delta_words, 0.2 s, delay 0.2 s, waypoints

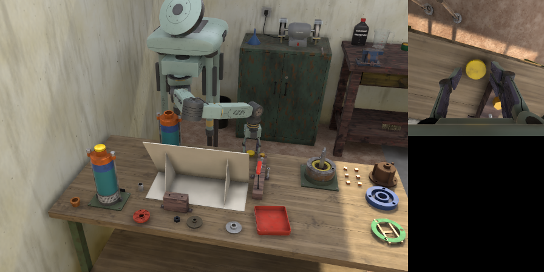R 252 1105 1620, 0 100 0, 100 0 5, 60. Base. Camera 1142, 0 53 85, 100 0 0

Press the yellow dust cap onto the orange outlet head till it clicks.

R down 8 tipaway 0 B500500500
